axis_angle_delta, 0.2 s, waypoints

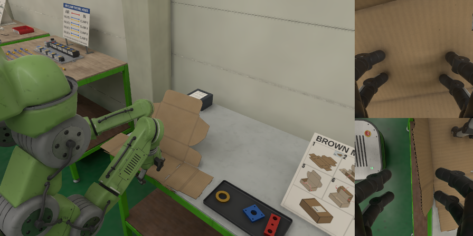R 395 -107 901, 13 25 -96, 99 0 14, 59, tips 19 -37 146, 18 37 147, -18 38 146, -18 -38 147. L 527 37 817, 4 -1 -100, 13 99 0, 80, tips 19 49 146, 18 -46 145, -18 -46 146, -18 46 146. Base. Camera -73 -671 1614, 63 56 -54, 67 -75 0

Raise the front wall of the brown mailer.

right position: 0.1 0.0 -0.1; rotation: -0.01 0.98 0.18 0.1; gripper: 5.9; index: 0.0 0.0 0.0; middle: 0.0 0.1 0.0; ring: 0.0 -0.1 0.0
left position: -0.6 0.1 -1.7; rotation: 0.76 0.28 -0.58 0.7; gripper: 7.8; thumb: 0.0 -0.3 0.1; index: 0.0 0.0 0.2; middle: 0.0 -0.1 0.0; ring: 0.0 -0.1 0.1
base: 0.0 0.0 0.0
